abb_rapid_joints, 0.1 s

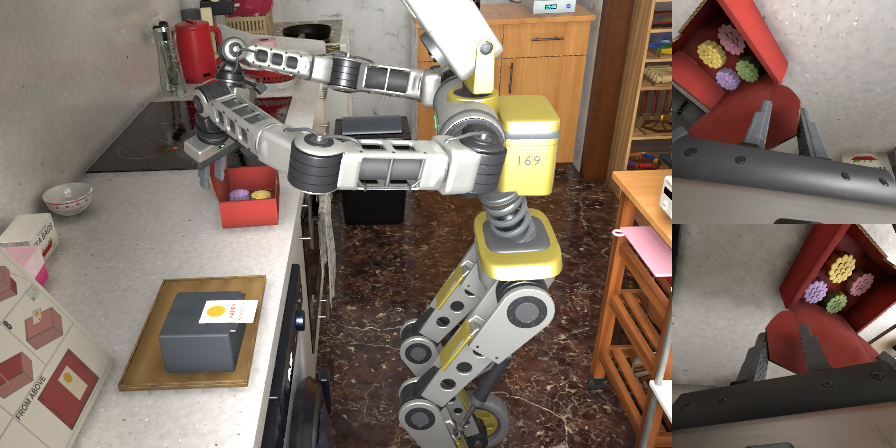R joints 92 23 -66 48 -89 93 -24, 618 -158 136, 13 37 -92, -78 61 13, 36. L joints 100 26 -87 70 -80 78 12, 583 84 135, 23 -31 -92, 56 81 -14, 30. Torso joints 369. Base. Camera 174 1309 684, 11 -88 -47, -99 -10 -5
T_ROB_R: MoveAbsJ [91.8,23.3,-66.5,48.3,-88.5,92.9,-24.5], vmax, fine, tool0;
T_ROB_R: g_MoveTo 36.2;
T_ROB_L: MoveAbsJ [100.4,26.1,-86.9,70.3,-80.3,77.7,11.8], vmax, fine, tool0;
T_ROB_L: g_MoveTo 30.3;
Set_torso [369.1];
Set_base [0.0,0.0,0.0];

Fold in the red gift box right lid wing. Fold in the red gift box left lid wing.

T_ROB_R: MoveAbsJ [91.1,25.1,-66.4,53.2,-88.8,92.0,-20.3], vmax, fine, tool0;
T_ROB_R: g_MoveTo 4.6;
T_ROB_L: MoveAbsJ [101.0,26.0,-87.4,72.4,-81.3,77.1,15.3], vmax, fine, tool0;
T_ROB_L: g_MoveTo 0.3;
Set_base [-0.1,0.0,0.0];
